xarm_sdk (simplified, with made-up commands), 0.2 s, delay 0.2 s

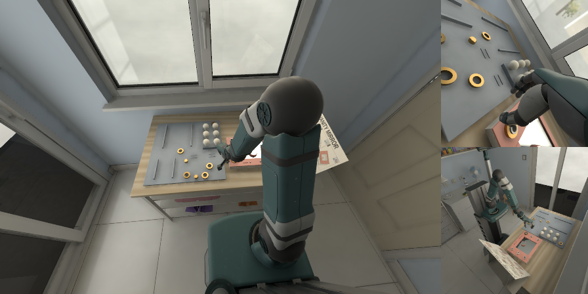R 476 104 846, 11 -11 -99, 92 39 6, 49, tips 16 14 124, 21 78 125, 4 78 125. Base. Head -5 52. Camera 15 166 1528, 61 -6 -79, -9 -100 0
arm.set_servo_cartesian([476.5, 104.3, 846.2, 176.7, 8.2, 112.5])
arm.set_gripper_position(430)
arm.move_thumb(15.6, 14.2, 124.4)
arm.move_index(21.3, 77.5, 125.3)
arm.move_middle(3.6, 78.1, 124.9)
base.move(0.0, 0.0, 0.0)
head.move(-5.1, 51.9)

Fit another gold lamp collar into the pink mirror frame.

arm.set_servo_cartesian([470.6, 181.9, 833.0, 179.8, 0.3, 112.3])
arm.set_gripper_position(420)
arm.move_thumb(15.4, 15.1, 124.3)
arm.move_index(21.3, 77.4, 125.3)
